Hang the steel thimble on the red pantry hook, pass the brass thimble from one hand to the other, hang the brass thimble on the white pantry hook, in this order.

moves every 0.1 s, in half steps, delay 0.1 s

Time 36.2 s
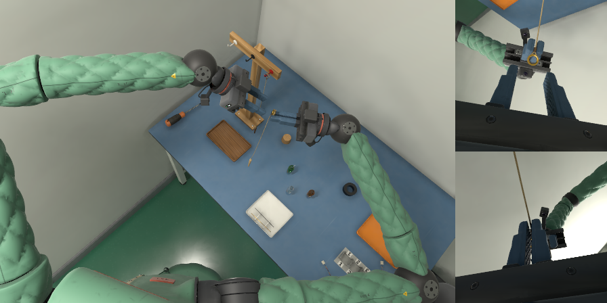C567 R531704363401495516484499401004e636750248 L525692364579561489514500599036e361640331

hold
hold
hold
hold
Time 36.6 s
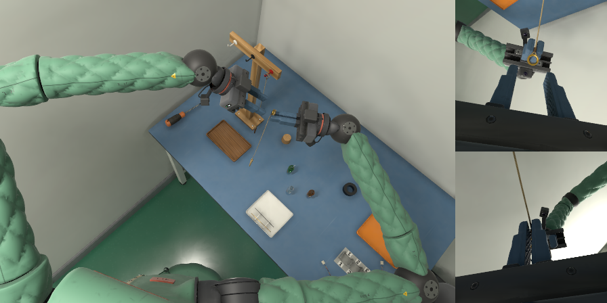C567 R531704363401495516484499401004e636750248 L525692364579561489514500599036e361640331

hold
hold
hold
hold
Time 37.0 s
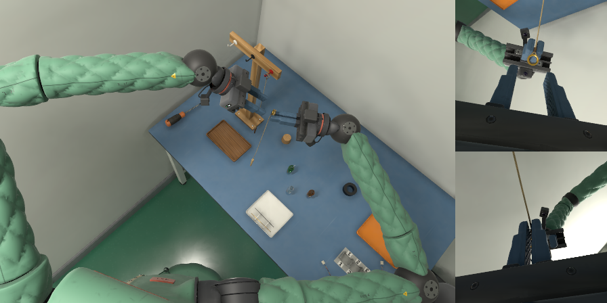C567 R531704363401495516484499401004e636750248 L525692364579561489514500599036e361640331

hold
hold
hold
hold
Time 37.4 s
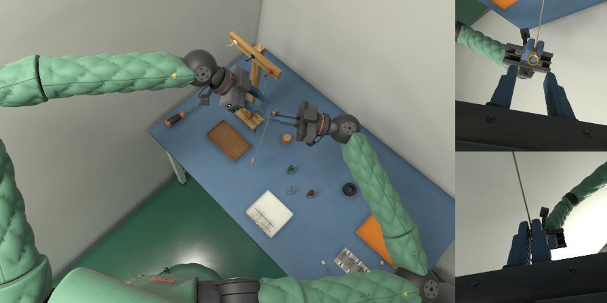C567 R531704363401495516484499401004e636750248 L525692364579561489514500599036e361640331

hold
hold
hold
hold
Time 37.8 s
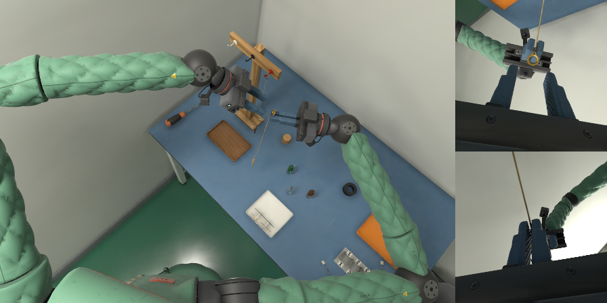C567 R531704363401495516484499401004e636750248 L525692364579561489514500599036e361640331

hold
hold
hold
hold
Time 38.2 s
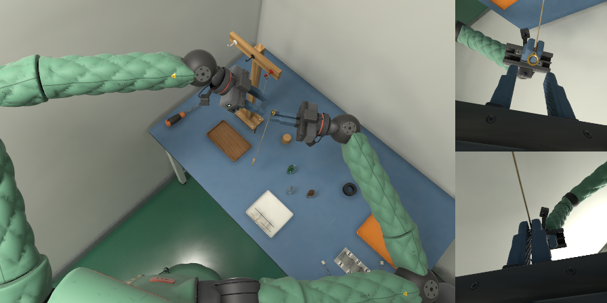C567 R531704363401495516484499401004e636750248 L525692364579561489514500599036e361640331

hold
hold
hold
hold
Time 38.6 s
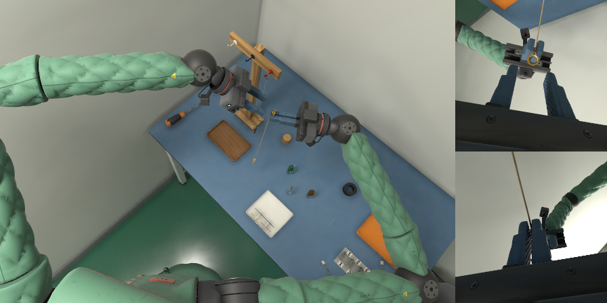C567 R531704363401495516484499401004e636750248 L525692364579561489514500599036e361640331

L502502496
L510508495502500502500
L522516493502500504500
L531522492500500506500
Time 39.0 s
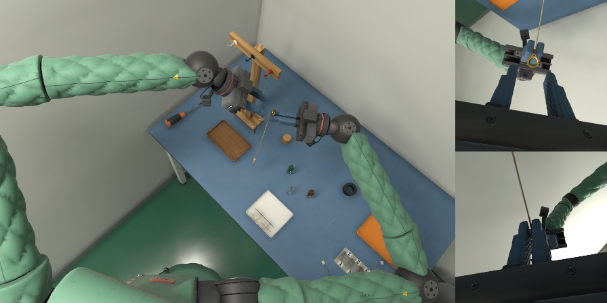C567 R531704363401495516484499401004e636750248 L527694363578562489514500599036e364639332

L533526492500500508500e558502509
L526522494500500508500e554500507
L516514495e542504508
L508506496502500502500e529508510
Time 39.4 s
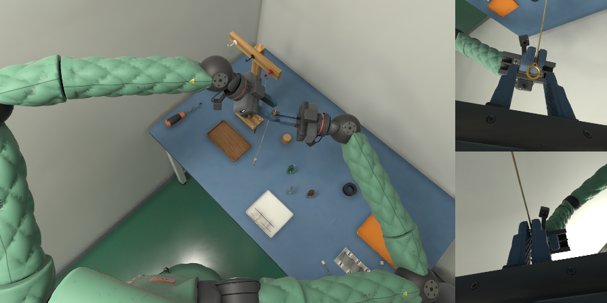C567 R531704363401495516484499401004e636749248 L534699363575566489514501599036e372638332

L500502496e522510509
hold
hold
L498496498500500500464
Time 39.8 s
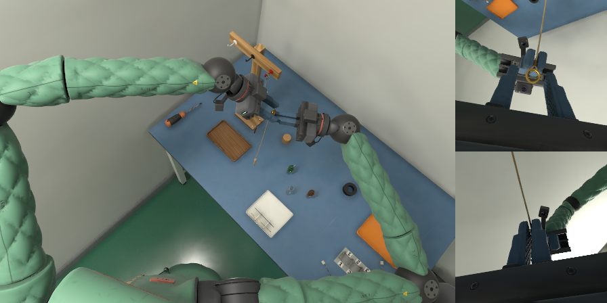C567 R531704363401495516484499401004e636749248 L534699362574566489514500599036e373637331

hold
hold
hold
hold
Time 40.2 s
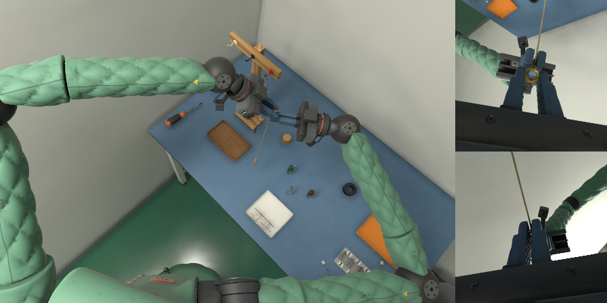C567 R531704363401495516484499401004e636750248 L534699363574566489514500599017e374637332

hold
hold
R498496498500500500522
Re498508508 L496498496498500502500
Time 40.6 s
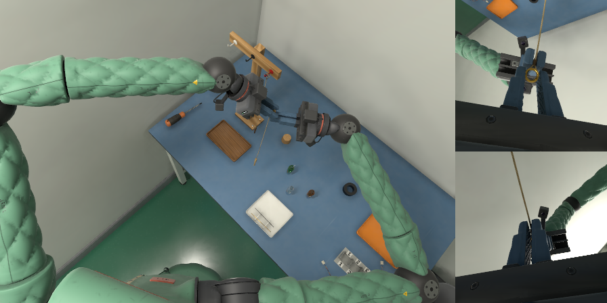C567 R531704363401495516484500401004e636749248 L534699363574566489514500599017e373637331

R506496496
R518498493e490536503
R537500490e482568501 L494492504498498502500
R551500487e472590506 L487488513496494506500
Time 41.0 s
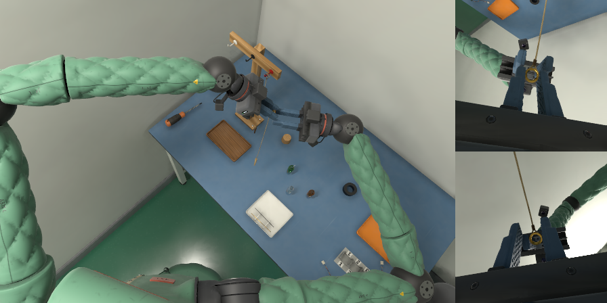C567 R534705363401495516484499401026e635754248 L534699363574567488514502599017e374637332

R561502483e465598508 L476482529493490512500
R565502484e461596512 L468476542493486518500
R555502485e463580516 L461470554493484520500
R541502488e469560516 L456468562493484520500
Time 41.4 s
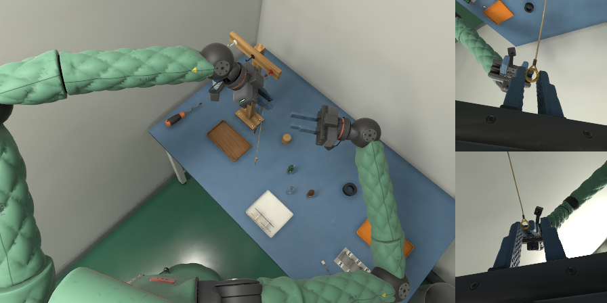C567 R548706360401495516484499401026e626777249 L528695372567574491504508600017e375632327

R527500492e481536511 L452468565491484520500
R514498493 L452470565493482520500
R506498494 L452470567493482520500
L454474567495482518500
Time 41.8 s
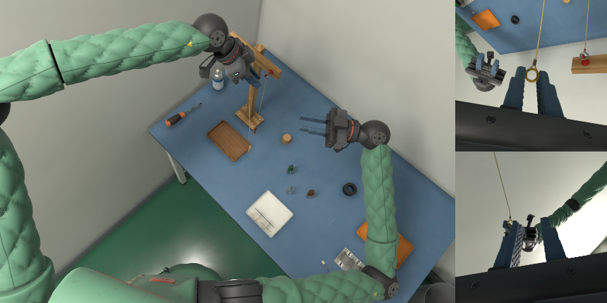C567 R553706359401495516484499401026e624782249 L519689386557582494490514599017e378628324

L452476569495480518500e544500503
L452480567495480518500e550502503
L454486569495480518500e552508509
L454492571497480518500e553518515
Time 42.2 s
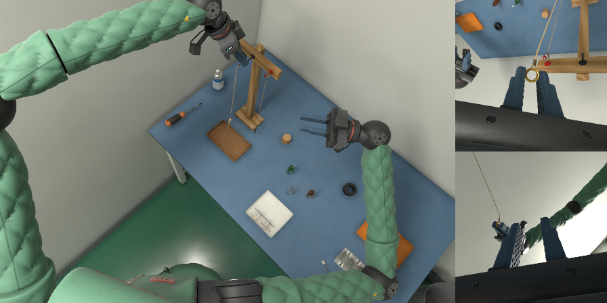C567 R553706359401495516484499401026e624782249 L509686402547588497475516595017e384626322

L454502573497480520500e555524521
L456514570497480518500e557530525
L460532566499480518500e559534527
L469548558499480518500
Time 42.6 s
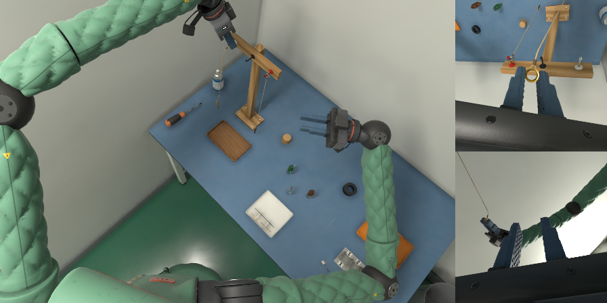C567 R553707359401495516484499401026e624782249 L501689417535594501459514590017e392629325

L477558553499480518500e552558543
L485562547501480516500e539570552
L489564545501478516500e539580556
L497556544501478516500e549584555
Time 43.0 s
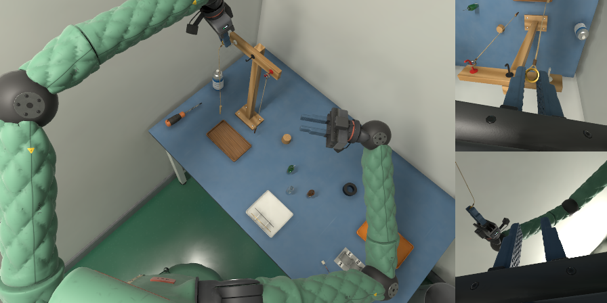C567 R553707359401495516484499401026e624782249 L497702428522597504445509583017e397639332

L506540536501478516500e559578546
L510526529503480516500e566568534
L511514519503484512500e563558526
L508504508502490508500e549548519
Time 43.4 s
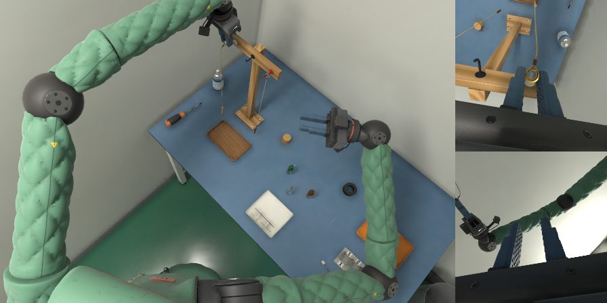C567 R553707359401495516484499401026e624782249 L500709436511599508433502574017e405648338

L500498502502494504500e537538516
hold
hold
hold
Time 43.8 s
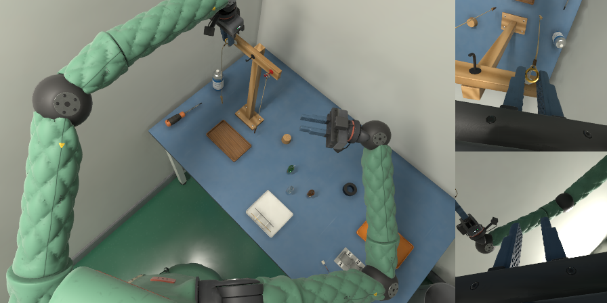C567 R553706359401495516484499401026e624782249 L500710436509599509431500572017e406650338

L500498496
L500498496
hold
hold
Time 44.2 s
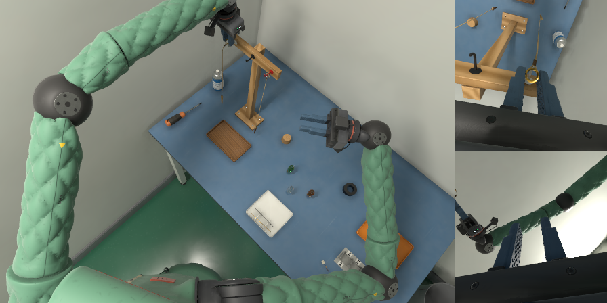C567 R553707359401495516484499401026e624782249 L500710436509599509431500572017e407650338

hold
hold
hold
hold
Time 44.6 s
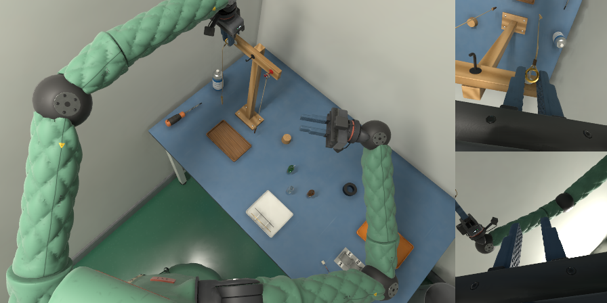C567 R553706359401495516484499401026e624782249 L500710436509599509431500572017e407650338

hold
hold
hold
hold
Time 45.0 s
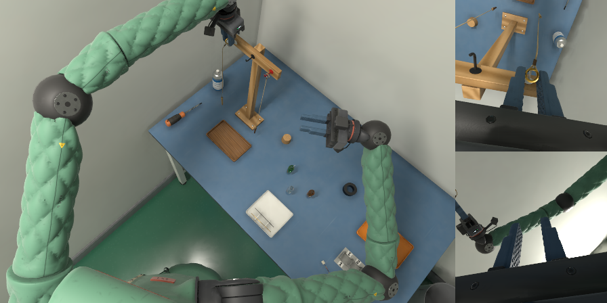C567 R553707359401495516484499401026e624782249 L500710436509599508431500572017e407650338

hold
hold
hold
hold
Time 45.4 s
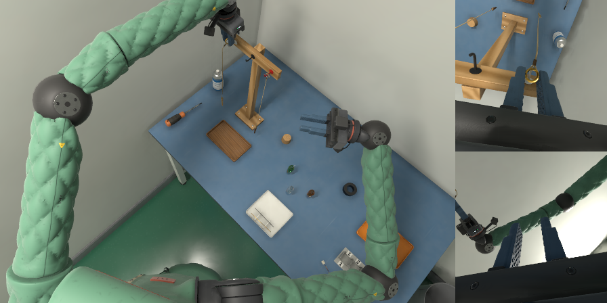C567 R553706359401495516484499401026e624782249 L500710436509599509431500572017e407650338

hold
hold
hold
hold
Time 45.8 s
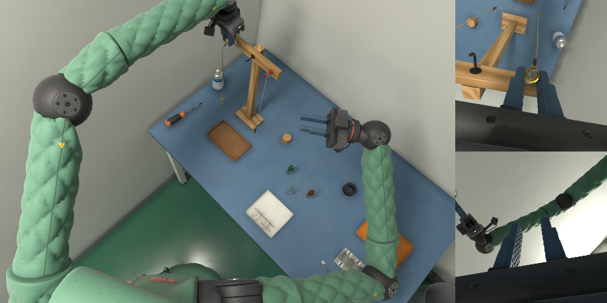C567 R553707359401495516484499401026e624782249 L500710436509599509431500572017e407650338

hold
hold
hold
hold
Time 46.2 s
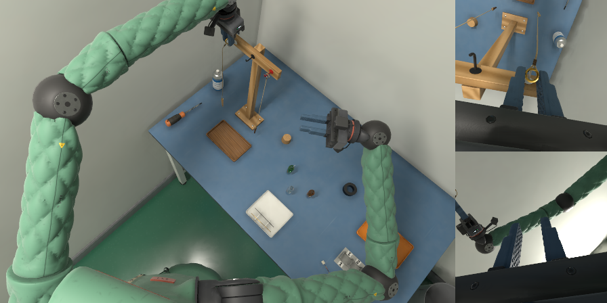C567 R553706359401495516484499401026e624782249 L500710436509599509431500572017e407650338

hold
hold
hold
hold
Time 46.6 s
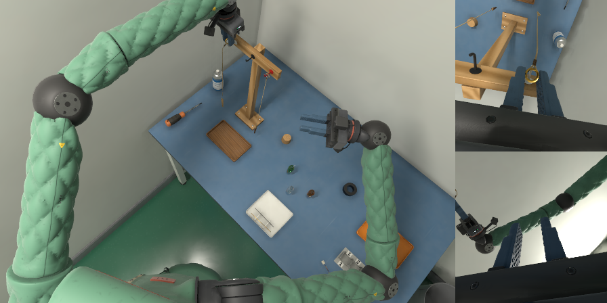C567 R553706359401495516484499401026e624782249 L500710436509599509431500572017e407650338

hold
hold
hold
hold
hold
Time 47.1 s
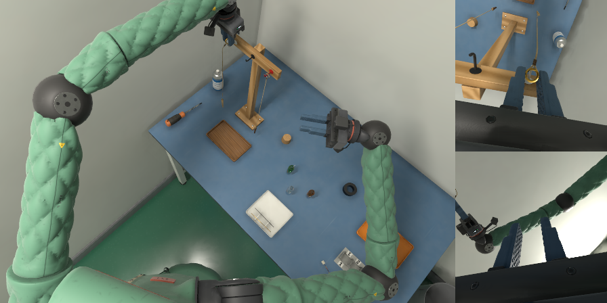C567 R553706359401495516484499401026e624782249 L500710436509599508431500572017e407650338

hold
L496500498
L498504498
L500510498
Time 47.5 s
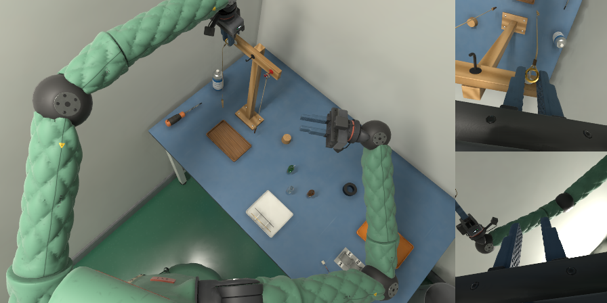C567 R553706359401495516484499401026e624782249 L500710437509599509431500572017e407650338

L500512498
L498514498
L498514498
L498514498
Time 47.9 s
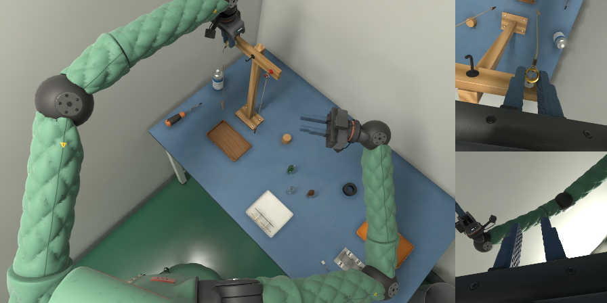C567 R553707359401495516484499401026e624782249 L501713437509599508431500572017e407652339

L498514500500500498500
L500512500504500494500
L500508500511500489500
L498500498515500485500
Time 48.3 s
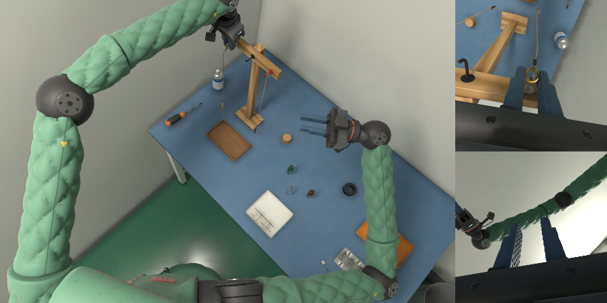C567 R553707359401495516484499401026e624782249 L501717437511599510431500572017e404652340

L498498498515500483500
L500498498517500483500
R498496498 L502500500517500483500
L502498502517500483500
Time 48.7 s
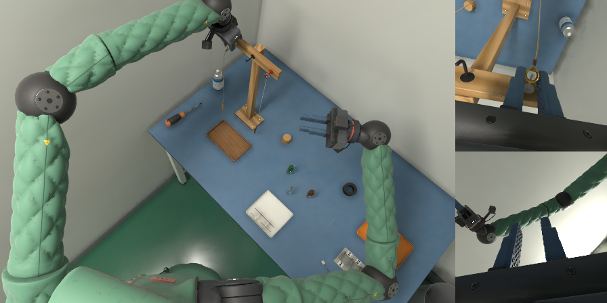C567 R552706359401495516484499401026e624782249 L502717438523595522431500572017e395648339

L502500502515500483500
L502498500515500483500e486504503
L502498500515500483500
L502494500517500481500
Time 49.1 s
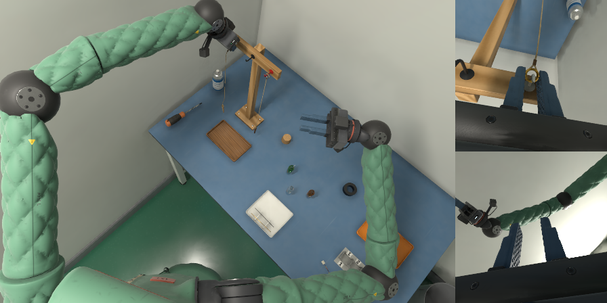C567 R553706359401495516484499401026e624782249 L503718439534589532431500572017e388645337

L500496500517500483500
L500496500517500483500
L502498502515500485500
L502498502513500487500
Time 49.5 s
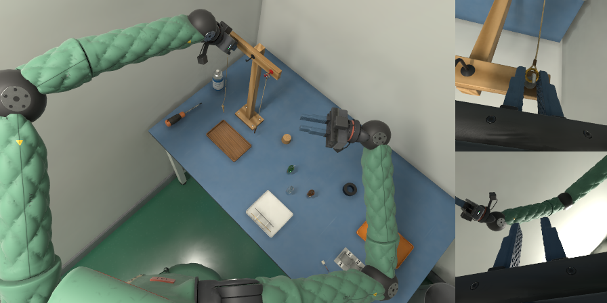C567 R553706359401495516484499401026e624782249 L503718439544579542431500572017e383643336

L502498498509500490500
L498496498504500494500
hold
hold
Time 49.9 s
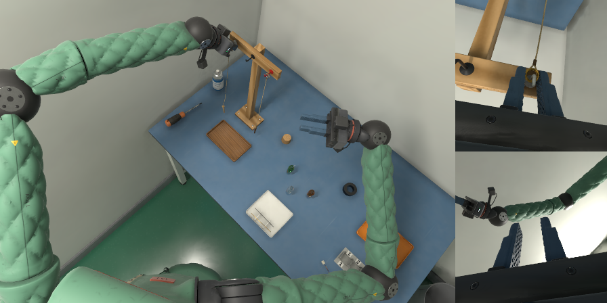C567 R553706359401495516484499401026e624782249 L504718440549574546431501572017e382642335

hold
hold
hold
hold
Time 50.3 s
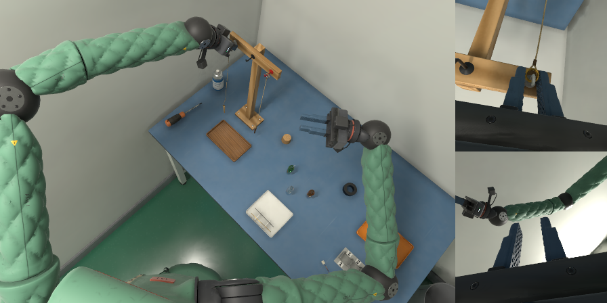C567 R553706359401495516484499401026e624782249 L504718440549574546431501572017e382642335

hold
hold
hold
hold
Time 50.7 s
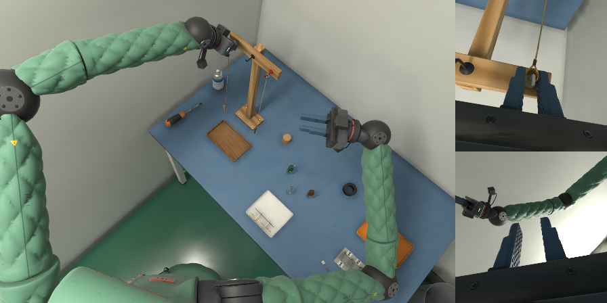C567 R553706359401495516484499401026e624782249 L504718440549574546431501572017e382642335

hold
hold
hold
hold
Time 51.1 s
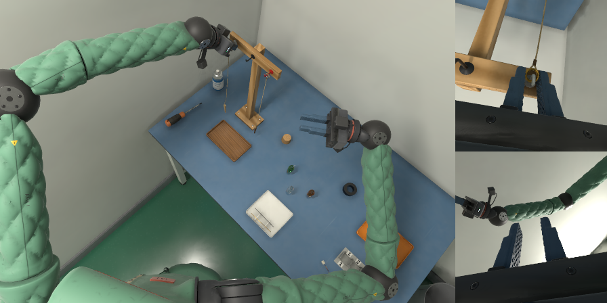C567 R553706359401495516484499401026e624782249 L504718440549574546431501572017e382642335

hold
hold
hold
hold
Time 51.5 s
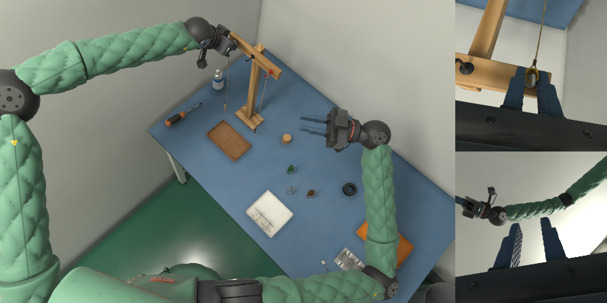C567 R553706359401495516484499401026e624782249 L504718440549574546431501572017e382642335

hold
hold
hold
hold
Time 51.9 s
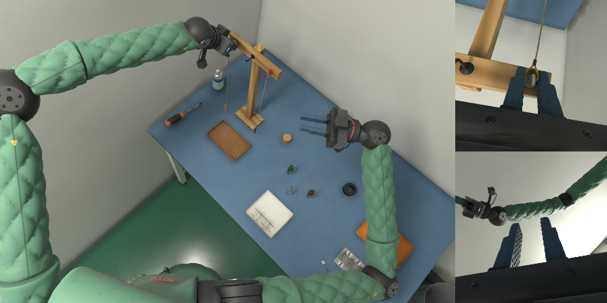C567 R553706359401495516484499401026e624782249 L504718440549574546431501572017e382642335

hold
hold
hold
hold
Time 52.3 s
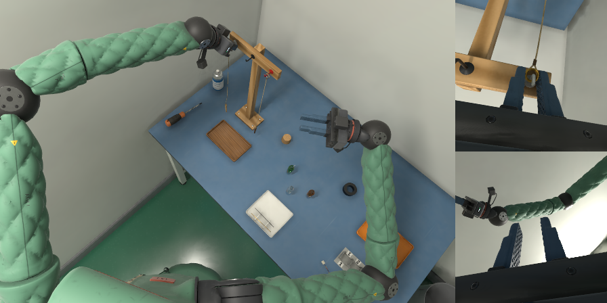C567 R553706359401495516484499401026e624782249 L504718440549574546431501572017e382642335

hold
hold
hold
L498498496500500500519
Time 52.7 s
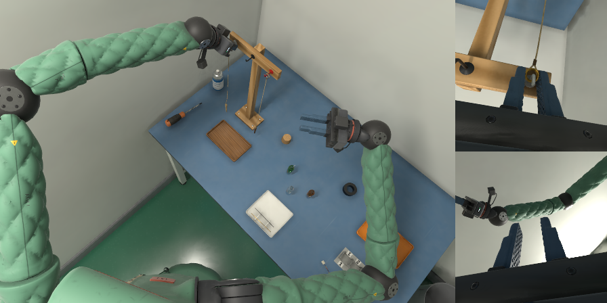C567 R553706359401495516484499401026e624782249 L504718440549574546431501572017e382642335

hold
hold
hold
hold
